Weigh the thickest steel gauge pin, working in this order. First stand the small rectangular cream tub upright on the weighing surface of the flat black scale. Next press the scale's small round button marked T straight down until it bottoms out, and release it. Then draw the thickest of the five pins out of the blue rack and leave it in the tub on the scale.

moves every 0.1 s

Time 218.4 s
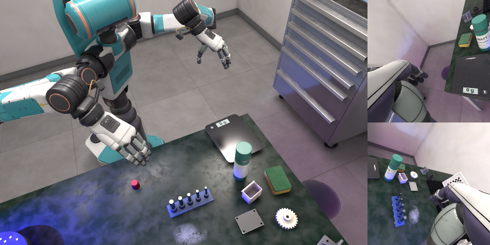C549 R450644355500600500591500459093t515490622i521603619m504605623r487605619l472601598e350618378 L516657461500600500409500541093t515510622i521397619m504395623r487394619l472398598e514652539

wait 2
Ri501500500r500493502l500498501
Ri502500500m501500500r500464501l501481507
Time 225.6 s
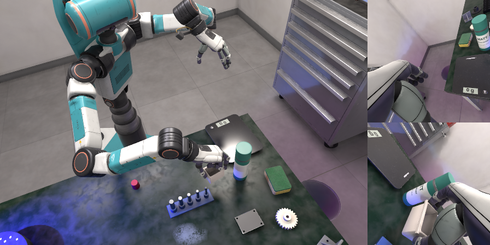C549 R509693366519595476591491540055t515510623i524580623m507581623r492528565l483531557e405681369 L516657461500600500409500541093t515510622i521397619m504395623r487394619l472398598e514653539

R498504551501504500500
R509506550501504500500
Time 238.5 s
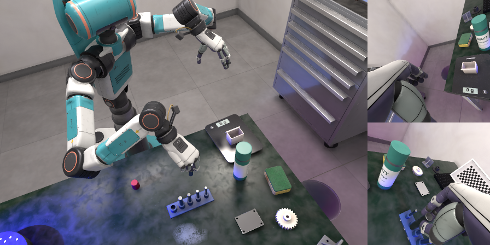C549 R491683365500600500580500440007t515537621i524561622m506558622r492528565l483531557e399677367 L516657461500600500409500541093t515510622i521397619m504395623r487394619l472398598e514653539

R535499537500489499500
R535500537500489499500
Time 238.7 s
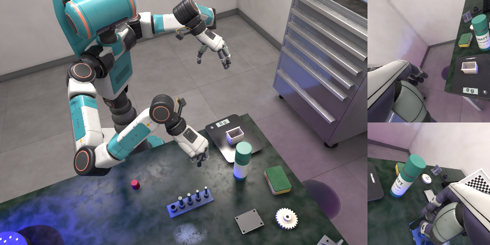C549 R498683374500600500585500447007t515537621i524561622m506558622r492528565l483531557e408679369 L516657461500600500409500541093t515510622i521397619m504395623r487394619l472398598e514652538

R535500537500489500500
R536499537500490500500
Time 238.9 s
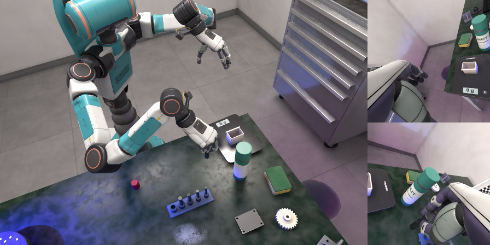C549 R506683383499600500589500454007t515537621i524561622m506558622r492528565l483531557e416680372 L516657461500600500409500541093t515510622i521397619m504395623r487394619l472398598e514652538

R536499537500490499500
R535499537500489499500
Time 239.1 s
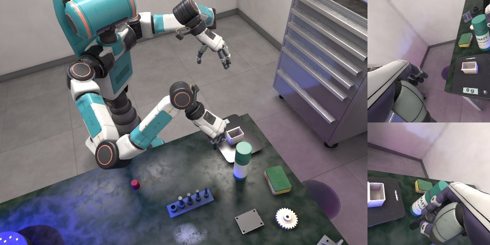C549 R514683391500600500592500461007t515537621i524561622m506558622r492528565l483531557e424680376 L516657461500600500409500541093t515510622i521397619m504395623r487394619l472398598e514652538

R535499536500489500500e533496515
R535499537500489500500t500513495i498493498e532494517
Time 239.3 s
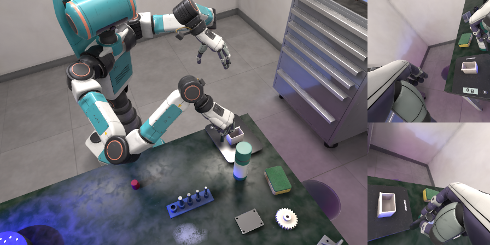C549 R522684400499600500595501469007t515537621i524561622m506558622r492528565l483531557e432679380 L516657461500600500409500541093t515510622i521397619m504395623r487394619l472398598e514653538

R534502536500489499500
R532506535500489499500
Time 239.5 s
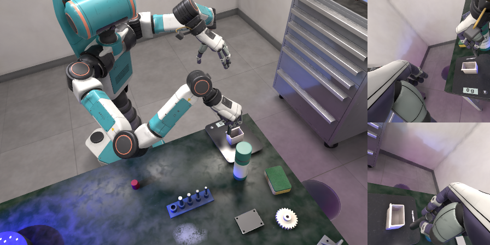C549 R529684408500600500597500478007t515537621i523561622m506558622r492528565l483531557e438678384 L516657461500600500409500541093t515510622i521397619m504395623r487394619l472398598e514652539

R526513527500490499500
R515519516500491499500
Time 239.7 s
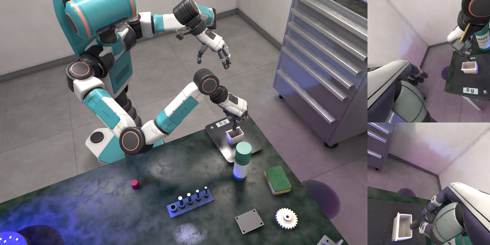C549 R534688414500600500599500485007t515537621i523561622m506558622r492528565l483531557e443679389 L516657461500600500409500541093t515510622i521397619m504395623r487394619l472398598e514652539

R505517506501494499500
R501507502
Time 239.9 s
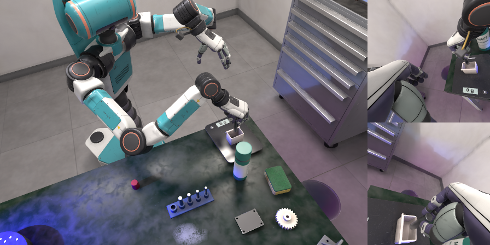C549 R535691415500600500599500489007t515537621i523561622m506558622r492528565l483531557e443681389 L516657461500600500409500541093t515510622i521397619m504395623r487394619l472398598e514652539

hold
R499499500500500500500
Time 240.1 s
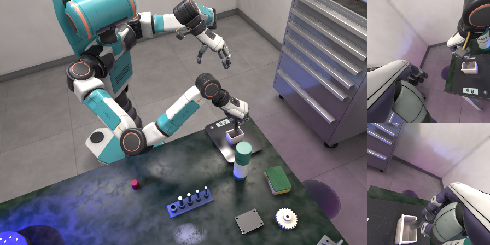C549 R535691415500600500599500489007t515537621i523561622m506558622r492528565l483531557e443681389 L516657461500600500409500541093t515510622i521397619m504395623r487394619l472398598e514652539

hold
R499503500
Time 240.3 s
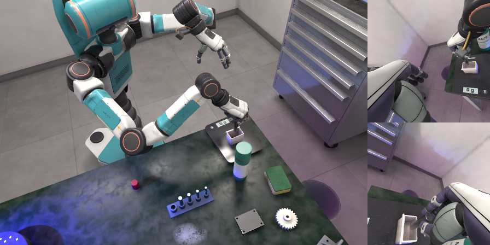C549 R535691415500600500599500489007t515537621i523561622m506558622r492528565l483531557e443681390 L516657461500600500409500541093t515510622i521397619m504395623r487394619l472398598e514652539

R499512501 L500500500
R498519501 L499500500
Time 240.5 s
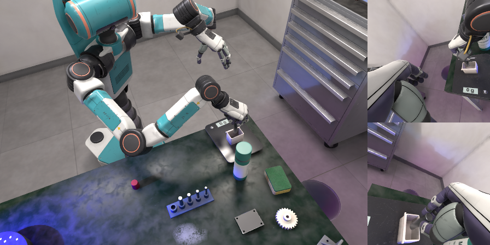C549 R534695415500600500599500489007t515537621i523561622m506558622r492528565l483531557e442683390 L516657461500600500409500541093t515510622i521397619m504395623r487394619l472398598e514652539

R498521500 L499499500
R499520500
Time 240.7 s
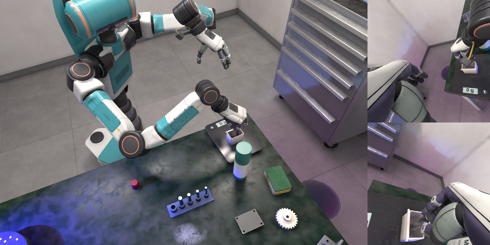C549 R534700415500600500599500489007t515537621i523561622m506558622r492528565l483531557e440686390 L516657461500600500409500541093t515510622i521397619m504395623r487394619l472398598e514652539

R500515501
R500510501
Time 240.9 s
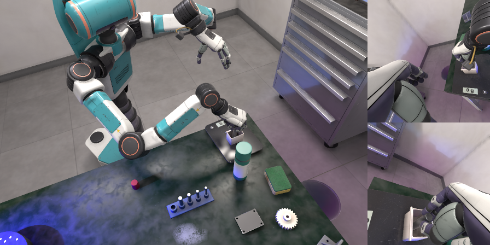C549 R534703415500600500599500489007t515537621i523561622m506558622r492528565l483531557e439688390 L516657461500600500409500541093t515510622i521397619m504395623r487394619l472398598e514652539

R500507501
R499505501
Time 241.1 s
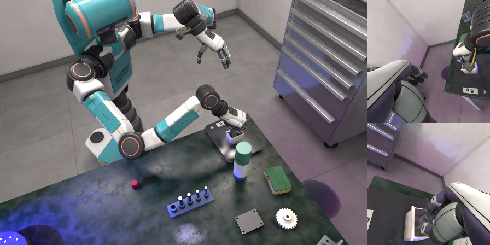C549 R534705415500600500599500489007t515537621i523561622m506558622r492528565l483531557e439688390 L516657461500600500409500541093t515510622i521397619m504395623r487394619l472398598e514652539

hold
hold
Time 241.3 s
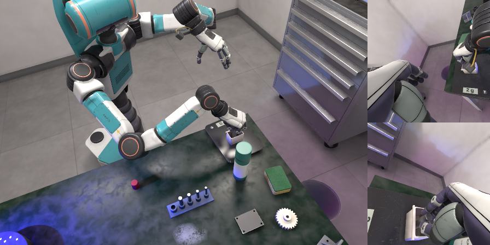C549 R534705415500600500599500489007t515537621i523561622m506558622r492528565l483531557e439689390 L516657461500600500409500541093t515510622i521397619m504395623r487394619l472398598e514652539

R500499500
hold
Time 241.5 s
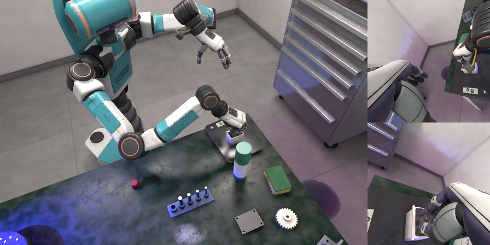C549 R534705415500600500599500489007t515537621i523561622m506558622r492528565l483531557e439689390 L516657461500600500409500541093t515510622i521397619m504395623r487394619l472398598e514652539

Rt500506498i500496499m500496498
Rt501500500i500501500m500501500r500499500
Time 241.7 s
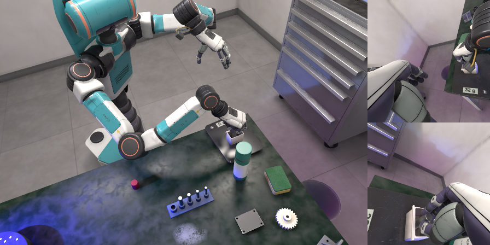C549 R534705415500600500599500489008t515537621i524561622m506559622r492528565l483531557e439689390 L516657461500600500409500541093t515510622i521397619m504395623r487394619l472398598e514652539

Rt500499500r500500499
Rr500501500
